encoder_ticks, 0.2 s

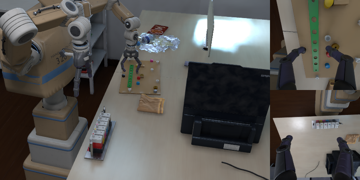R joints 153 36 -113 125 -75 49 86, 281 -246 385, 0 0 -100, 0 100 0, 126, tips 0 -74 146, 0 74 147. L joints 97 75 -126 104 -59 -6 -51, 285 487 47, 0 0 -100, 98 20 0, 61, tips 0 39 146, 0 -38 147. Torso joints 501. Base. Camera 744 -1292 1094, -20 81 -55, 97 25 2
3789,2456,764,3471,1197,2603,3023,126,0,-74,146,0,74,147,3147,2897,613,3231,1372,1984,1469,61,0,39,146,0,-38,147,501,0,0,2048

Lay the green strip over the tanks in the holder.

3789,2456,764,3471,1197,2603,3023,126,0,-74,146,0,74,147,3147,2897,613,3230,1372,1984,1469,40,0,27,146,0,-26,147,501,0,0,2048
